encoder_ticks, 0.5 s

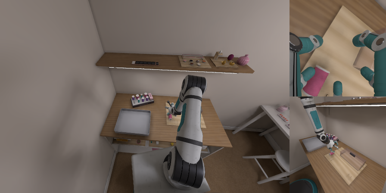R joints 26 60 108 -12 -26 112, 607 -246 901, 58 -19 -79, -52 -83 -19, 87, tips 0 -51 147, 49 -16 147, 30 42 147, -30 41 147, -49 -16 147. Torso joints 876. Base. Camera 21 170 1823, 67 -13 -73, -19 -98 0
2349,2726,3281,1906,1751,3325,87,0,-51,147,49,-16,147,30,42,147,-30,41,147,-49,-16,147,876,0,0,2048

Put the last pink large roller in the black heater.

2349,2794,3237,1913,1728,3312,84,0,-49,147,47,-15,147,29,41,147,-29,39,147,-47,-16,147,876,0,0,2048
